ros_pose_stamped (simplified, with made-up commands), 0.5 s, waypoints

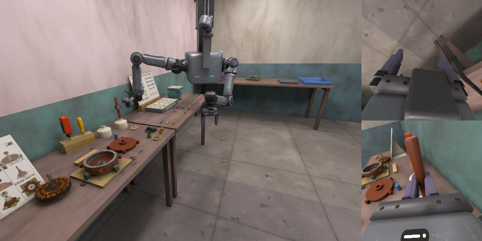R 263 -744 978, 66 -72 -23, -74 -68 0, 20. L 461 -44 874, 0 0 -100, 7 -100 0, 94. Base. Camera 1576 -337 1374, -92 7 -38, 8 100 -3
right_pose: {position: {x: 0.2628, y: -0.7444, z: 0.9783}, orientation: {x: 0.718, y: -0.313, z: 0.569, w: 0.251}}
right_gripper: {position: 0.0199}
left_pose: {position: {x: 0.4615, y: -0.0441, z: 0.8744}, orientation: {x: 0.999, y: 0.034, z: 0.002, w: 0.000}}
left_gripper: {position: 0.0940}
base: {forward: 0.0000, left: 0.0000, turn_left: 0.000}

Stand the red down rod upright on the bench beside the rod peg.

right_pose: {position: {x: 0.2577, y: -0.7391, z: 0.9764}, orientation: {x: 0.704, y: -0.307, z: 0.587, w: 0.256}}
right_gripper: {position: 0.0000}
left_pose: {position: {x: 0.4618, y: -0.0443, z: 0.8745}, orientation: {x: 0.999, y: 0.034, z: 0.002, w: 0.000}}
base: {forward: 0.0001, left: 0.0000, turn_left: 0.000}
